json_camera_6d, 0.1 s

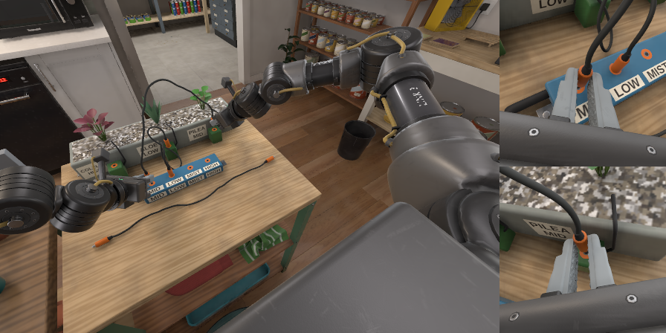R -119 -158 728, -63 9 77, 57 -62 54, 13. L -292 34 588, 9 -18 98, 99 7 -8, 13. Base. Camera 530, 0 -67 -75
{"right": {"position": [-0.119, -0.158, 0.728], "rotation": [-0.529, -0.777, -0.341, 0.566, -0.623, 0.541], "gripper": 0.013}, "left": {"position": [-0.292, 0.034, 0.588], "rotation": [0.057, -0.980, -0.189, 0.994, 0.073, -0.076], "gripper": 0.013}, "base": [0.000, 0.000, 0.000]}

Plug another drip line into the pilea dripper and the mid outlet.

{"right": {"position": [-0.119, -0.158, 0.729], "rotation": [-0.529, -0.777, -0.341, 0.566, -0.622, 0.541], "gripper": 0.000}, "left": {"position": [-0.292, 0.034, 0.589], "rotation": [0.058, -0.980, -0.189, 0.994, 0.073, -0.076], "gripper": 0.000}, "base": [0.000, 0.000, 0.000]}
